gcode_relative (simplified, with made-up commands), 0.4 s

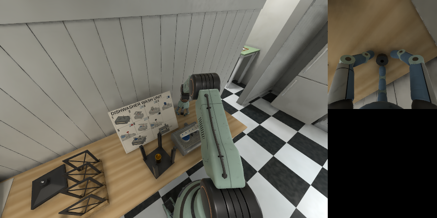R 523 -297 17, 1 0 -100, 97 24 0, 44, tips 0 -30 147, 26 15 146, -26 15 147. Base. Camera 42 169 724, 61 -35 -71, -50 -86 0

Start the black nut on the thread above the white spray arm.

G91 G1 X0.0 Y0.0 Z0.0 A0.0 B0.0 C0.0 S13.8
M100 (thumb) 0.0 10.7 -2.8
M100 (index) -10.5 -6.0 -3.2
M100 (middle) 11.0 -6.6 -3.2
